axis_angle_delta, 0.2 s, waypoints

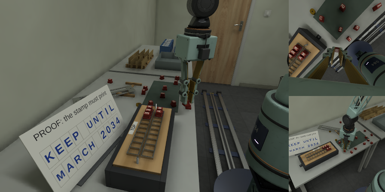R 475 90 95, 1 0 -100, -81 -59 -1, 18. Base. Camera 511 770 413, 18 -88 -43, -98 -22 3

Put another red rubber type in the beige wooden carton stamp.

position: 2.7 4.4 3.1; rotation: 0.01 0.07 -1.00 9.5; gripper: 0.9
